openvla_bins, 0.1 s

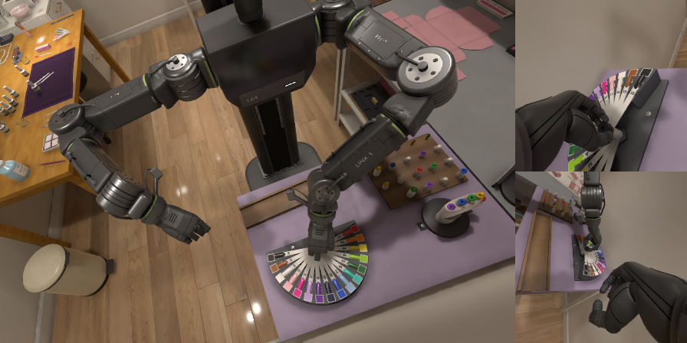R -147 141 654, 20 47 86, 90 25 -35, 6, tips 15 26 91, 15 53 92, 5 37 62, -8 34 56, -18 33 50. L 157 200 713, 21 46 86, 17 -89 43, 15, tips 14 -26 104, 19 -53 105, 5 -54 105, -8 -33 51, -17 -33 46. Base. Camera 809, -20 -47 -86

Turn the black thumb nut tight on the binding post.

128 128 128 128 128 128 18 128 128 128 128 128 128 128 128 128 128 128 128 128 128 128 128 128 128 132 140 150 1 128 128 128 128 128 128 128 128 128 128 128 128 128 128 128 128 128 128
